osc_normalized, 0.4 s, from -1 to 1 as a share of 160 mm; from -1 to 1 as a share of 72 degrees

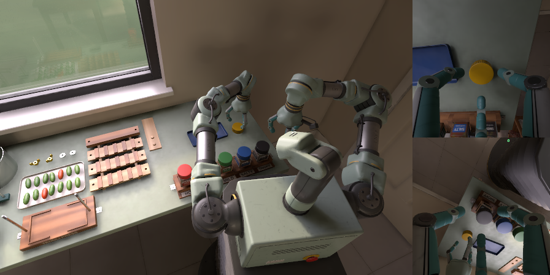R 371 -118 208, 0 0 -100, -25 97 0, 66, tips 0 -41 144, 35 21 144, -36 21 144. L 605 -5 66, 0 1 -100, 66 -75 -1, 69, tips 0 42 146, 37 -21 145, -36 -21 145. Base. Camera -214 261 929, 64 -8 -76, -11 -99 1

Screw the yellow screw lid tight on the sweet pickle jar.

[0.000, 0.000, 0.000, 0.000, 0.000, 0.000, 0.06, 0.000, 0.000, 0.000, 0.000, 0.000, 0.000, 0.000, 0.000, 0.000, -0.010, 0.000, -0.183, -0.014, 0.002, 0.000, 0.03, 0.000, 0.000, 0.000, 0.000, 0.000, 0.000, 0.000, 0.000, 0.000, 0.000, 0.000, 0.000]
